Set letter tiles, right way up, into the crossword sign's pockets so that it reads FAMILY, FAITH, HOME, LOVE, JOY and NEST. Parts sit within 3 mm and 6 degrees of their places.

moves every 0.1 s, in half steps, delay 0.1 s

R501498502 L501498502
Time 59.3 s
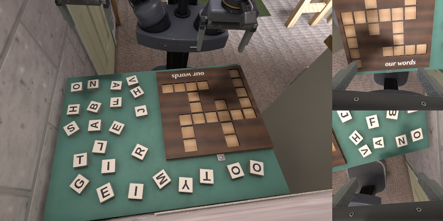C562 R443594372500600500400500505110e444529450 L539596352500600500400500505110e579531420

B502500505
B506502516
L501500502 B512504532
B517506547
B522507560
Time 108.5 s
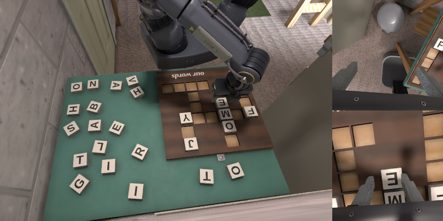C562 R549641339499598519600500505049e486545361 L627596354500600500408500462110e613533431

R379488520491548502500
R374496521491548502500
R372500520491548502500
R376500519491548502500
R376498519491548505500
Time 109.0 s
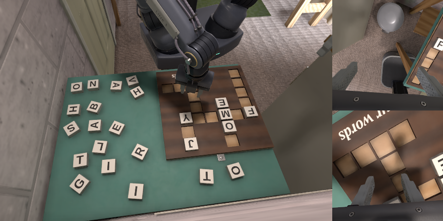C562 R517640344504599511593500463049e468534384 L627596354500600500408500462110e613533431

R377500521492548506500
R373502522492550506500
R377504521492548506500
R386510519495542507500
R403520515496536508500
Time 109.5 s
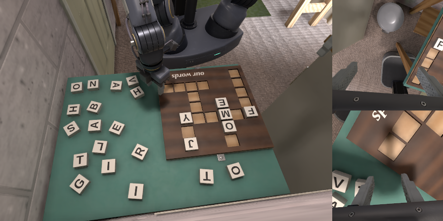C562 R485640349503600502568500427049e465529404 L627596354500600500408500462110e613533431

R434530511497526505500
R464532506498514504500
R485522504
hold
R500500503500500500500
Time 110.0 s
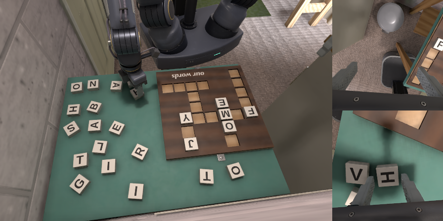C562 R472647351500600500555501417049e464530402 L627596353500600500408500462110e613533431

hold
hold
R500506500
R500516500499500498500
R501520502
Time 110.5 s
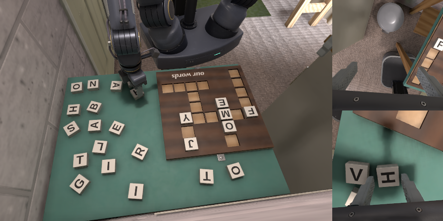C562 R472648351500600500555500417049e464530401 L627596354500600500408500462110e613533431

R501518502500500500486
R500512503
R498508501
hold
hold
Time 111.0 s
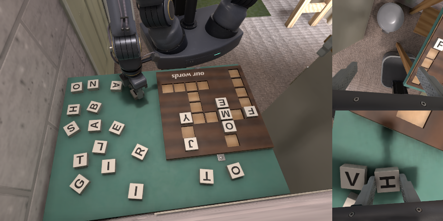C562 R472651351500600500555500417041e464531398 L627596354500600500408500462110e613533431

hold
R498502501497500500492
hold
hold
R500482503
R503462503
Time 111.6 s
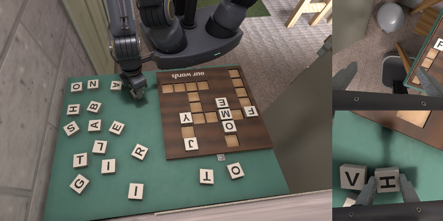C562 R472651351500600500555500416041e464531399 L627596354500600500408500462110e613533431

R515448506500502500500
R535446510501504502500
R568456519500508500500
R595468528500512500500
R612482532502516499500
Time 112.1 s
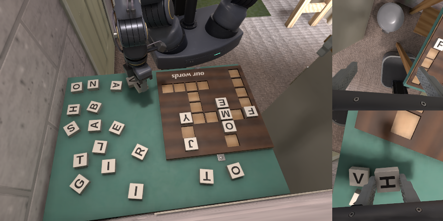C562 R482640353500600499551500414041e465528410 L627596354500600500408500462110e613533431

R618492533502516499500
R618500533502516499500
R618500533502516499500
R620500533499516498500
R620500533499516498500
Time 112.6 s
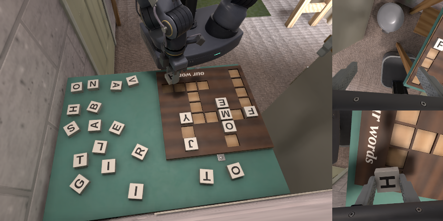C562 R513638361499600500538500408041e467530397 L627596353500600500408500462110e613533431

R618500533500516497500
R618500533502516499500
R619500534502516499500
R618500533500516500500
R615500532499516498500
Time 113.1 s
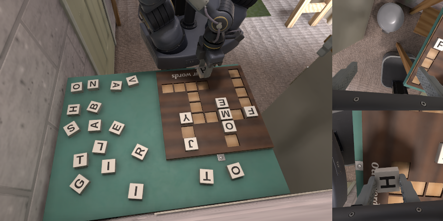C562 R544638369499600500525500403041e484534378 L627596353500600500408500462110e613533431

R615504532499516498500
R608510530500514497500e596526465
R591516526502512499500
R561522517502508499500
R532526510499504498500
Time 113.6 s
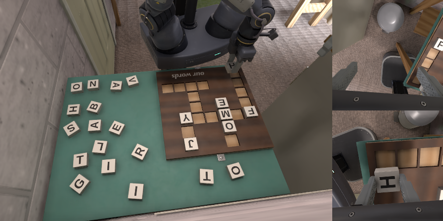C562 R571641376499600500513501401041e508540370 L627596354500600500408500462110e613533431

R511526504
R501524502
R497514500
R498504501
hold
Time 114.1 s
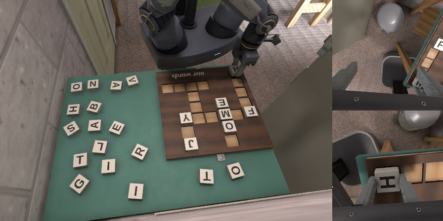C562 R574646377500600500512500401041e511541369 L627596354500600500408500462110e613533431

hold
hold
hold
R497500500
hold
R496500501
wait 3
R500500500
R500504500
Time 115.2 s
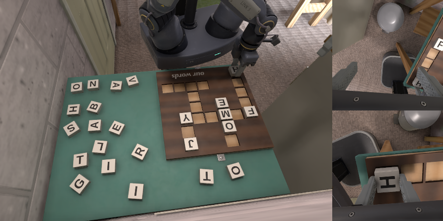C562 R574647376500600500512500401041e511541369 L627596354500600500408500462110e613533431

R498510501
R498512501
R498508501
hold
hold
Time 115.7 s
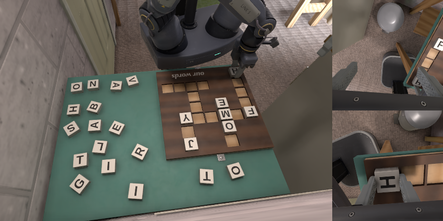C562 R574649376500600500512500401041e512542368 L627596354500600500408500462110e613533431

R498500501500502500512
hold
hold
hold
hold
hold
